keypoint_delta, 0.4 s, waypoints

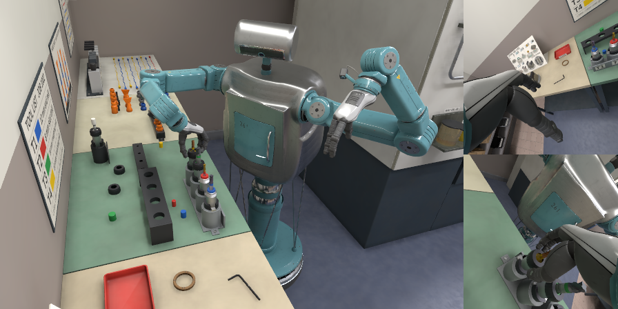R -112 615 1015, 2 100 0, 77 -1 64, 46, tips 15 16 124, 24 77 125, 7 77 125. L 297 423 768, 0 100 0, 65 0 76, 96, tips 15 12 123, 21 -106 124, 4 -106 125. Base. Camera 1604, 2 52 85, 100 -4 0

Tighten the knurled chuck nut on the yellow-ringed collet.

R502500500542500483450502516t501505500i500496500m500497500 L500500500500500500500501500 B500500500
